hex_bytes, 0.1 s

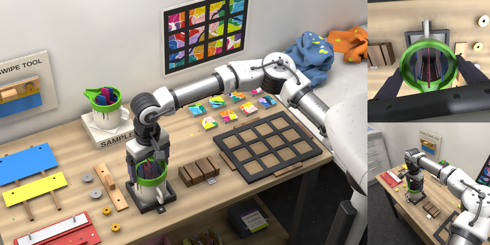R -90 1132 1013, 0 100 -1, -79 -1 -61, 97. Camera 2061, 0 68 73, 100 -1 0

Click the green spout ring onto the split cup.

80080084380080080034D
